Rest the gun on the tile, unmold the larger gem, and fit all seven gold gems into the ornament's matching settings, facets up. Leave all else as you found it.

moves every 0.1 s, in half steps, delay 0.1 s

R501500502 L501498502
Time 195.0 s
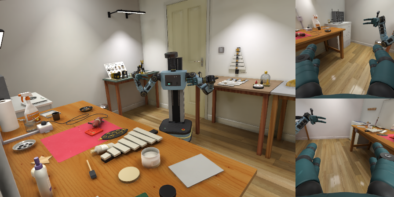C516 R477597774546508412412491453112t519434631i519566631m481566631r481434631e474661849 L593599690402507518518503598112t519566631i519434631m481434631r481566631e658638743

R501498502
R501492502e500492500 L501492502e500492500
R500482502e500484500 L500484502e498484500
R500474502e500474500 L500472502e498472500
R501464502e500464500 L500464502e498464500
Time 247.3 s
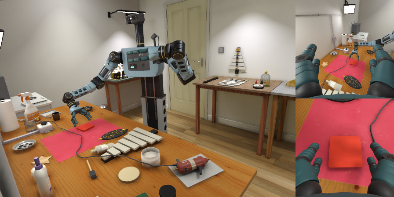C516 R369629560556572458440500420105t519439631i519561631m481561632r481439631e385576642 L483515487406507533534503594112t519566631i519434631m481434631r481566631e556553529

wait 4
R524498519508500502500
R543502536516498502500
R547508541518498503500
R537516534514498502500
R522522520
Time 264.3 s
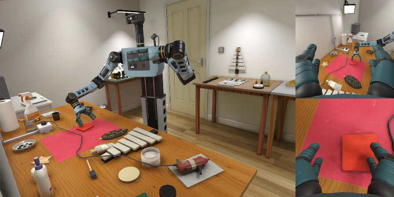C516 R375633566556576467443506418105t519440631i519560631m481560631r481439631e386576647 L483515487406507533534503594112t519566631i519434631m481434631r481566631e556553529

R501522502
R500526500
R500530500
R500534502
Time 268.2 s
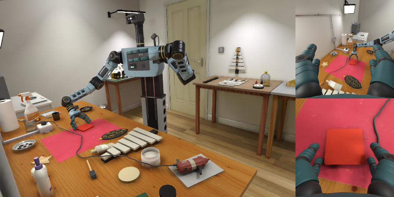C516 R367636560557572460443500418105t519440631i519560631m481561631r481439631e385575636 L483515487406507533534503594112t519566631i519434631m481434631r481566631e556553529

hold
Rt500505500i500495500m500496500
Rt500502500i500496500m500496500r500504500
Rt500503501i500496501r500503501
Rt500504501i500496501m500497501r500504501
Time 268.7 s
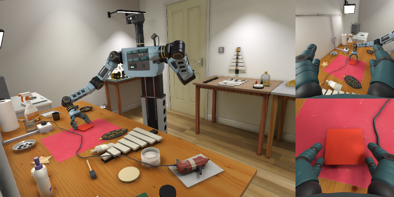C516 R367636560557572460443500418093t519446631i519555631m481556631r481445631e385575636 L483515487406507533534503594112t519566631i519434631m481434631r481566631e556553529

hold
Rt500502500
Rm500497500
Rt500497499i500502499m500499499r500501499
Rm500498499
Rr500502499
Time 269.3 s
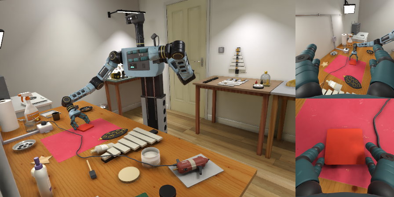C516 R367636560557572460443500418085t519450632i519551632m481555632r481446632e385575636 L483515487406507533534503594112t519566631i519434631m481434631r481566631e556553529

Rm500497500
hold
Rt500502501i500498501m500496501r500505501
Rt500501500i500499500m500496500r500504501
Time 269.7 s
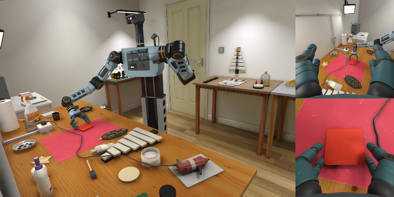C516 R367636560557572460443500418090t519447631i519553631m481555631r481445630e385575636 L483515487406507533534503594112t519566631i519434631m481434631r481566631e556553529

Rt500501500m500496500
Rm500495501r500505501
Rm500495501
Rm500494501r500506501
hold
Rr500507501
Rm500493501
R506482500r500508501
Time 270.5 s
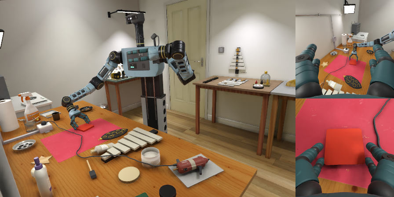C516 R367636560557572460443500418088t519448631i519552631m481554631r481446631e385575636 L483515487406507533534503594112t519566631i519434631m481434631r481566631e556553529

R512456493
R524436486m500492501r500509501
R535426478
R546430473503502503500m500491501r500509501
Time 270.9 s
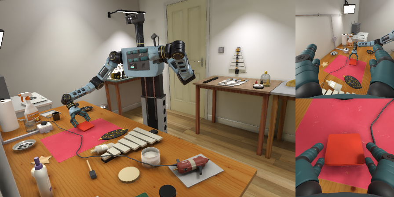C516 R369630558557572461443500418088t519448631i519552631m481554631r481446631e385575638 L483515487406507533534503594112t519566631i519434631m481434631r481566631e556553529

R554440466510502511500r500510501
R554454466513500516500r500510502
R547468471512500518500m500490502
R532480479509500513500r500511502
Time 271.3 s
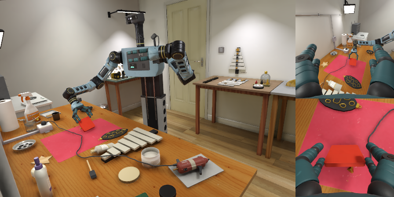C516 R376621553553577463443500418088t519448631i519552631m481554631r481446631e384575640 L483515487406507533534503594112t519566631i519434631m481434631r481566631e556553529

R517490490504500507500
Rm500489501
Rr500512501
Rm500488501
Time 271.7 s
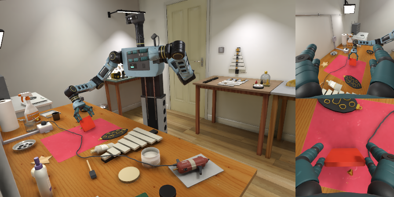C516 R380619551548581467443500418088t519448631i519552631m481554631r481446631e384575640 L483515487406507533534503594112t519566631i519434631m481434631r481566631e556553529

hold
R507500498501500502500m500488501r500513501
R522498487506498508500
R539498475511498515500m500487501
R557500463515498520500r500514501
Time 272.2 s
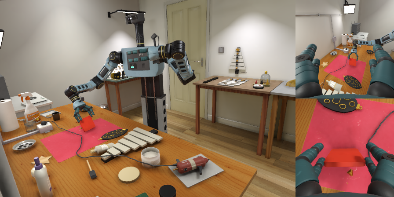C516 R381619550547582467443500418088t519448631i519552631m481553631r481446631e384575639 L483515487406507533534503594112t519566631i519434631m481434631r481566631e556553529

R567506455515500522500m500487501
R572514452513500520500r500514501
R570524452509500515500m500486501r500515501
R565536455
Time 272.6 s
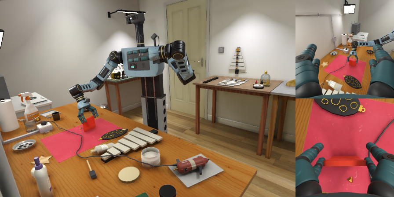C516 R389619544538589474443500418088t519448631i519552631m481553631r481446631e386576632 L483515487406507533534503594112t519566631i519434631m481434631r481566631e556553529

R559546461
R549554469r500516501
R539558477m500486501
R525554484r500517501
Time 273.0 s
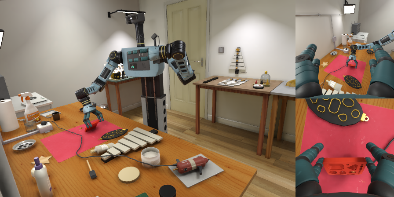C516 R401626536533591477443500418088t519448631i519552631m481553631r481446631e392578625 L483515487406507533534503594112t519566631i519434631m481434631r481566631e556553529

R517544490
R512536495m500485502r500517501
R509532498r500518501
R504522499m500484502
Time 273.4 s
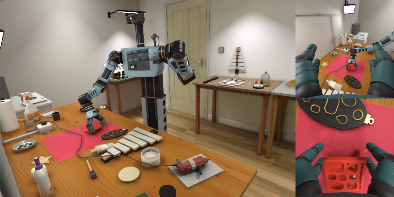C516 R404635534534591477443500418088t519448631i519552631m481553631r481447631e395580622 L483515487406507533534503594112t519566631i519434631m481434631r481566631e556553529

hold
Rr500518501
Rm500483501
hold
